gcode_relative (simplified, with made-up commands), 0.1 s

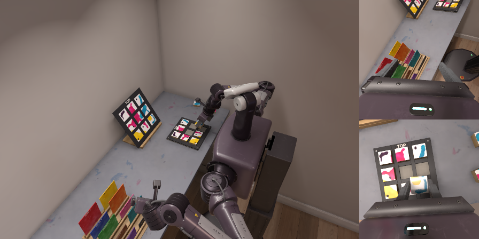R 364 -333 80, 40 -3 -92, -9 -100 -1, 45. L 284 351 287, 49 -47 -73, -86 -40 -32, 110. Base. Camera -65 734 1180, 34 -65 -68, -89 -45 -3

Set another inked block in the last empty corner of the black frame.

T1 G91 G1 X-3.7 Y-6.0 Z-5.9 A0.0 B0.2 C1.4 S35.5
